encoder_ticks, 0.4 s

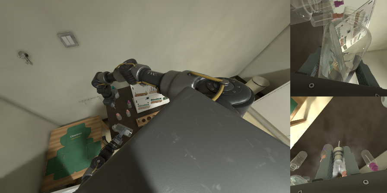R joints 72 6 -106 47 -65 -1 -81, 599 -148 152, 0 0 -100, 56 -83 0, 21. L joints 15 9 -64 58 -14 31 -105, 386 -97 89, 29 -95 -9, -38 -20 90, 62. Torso joints 928. Base. Head -44 54. Camera 103 -51 864, 42 -41 -81, -70 -72 0
2865,2117,844,2579,1307,2031,1122,21,2216,2153,1324,2706,1894,2399,850,62,928,0,0,2048,1546,2667

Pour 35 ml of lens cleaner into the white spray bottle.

2865,2118,844,2580,1307,2031,1123,12,2226,2128,1351,2630,1844,2473,947,57,928,0,0,2048,1547,2667
